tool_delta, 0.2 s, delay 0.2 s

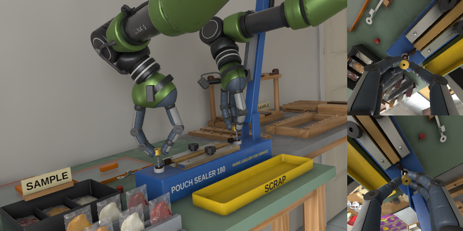R 141 186 888, 3 100 4, -23 -3 97, 11, tips 0 -14 145, 12 13 146, -12 14 147. L -49 186 718, -3 100 0, 99 3 -15, 10, tips 0 15 145, 12 -14 146, -12 -10 146. Base. Camera 292, -1 17 99, 100 9 0

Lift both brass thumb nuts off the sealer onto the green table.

R528501480495503521489t500511496i500494498m500491497 L508492483500499482490t500482492i500516493m500512495 B500500500
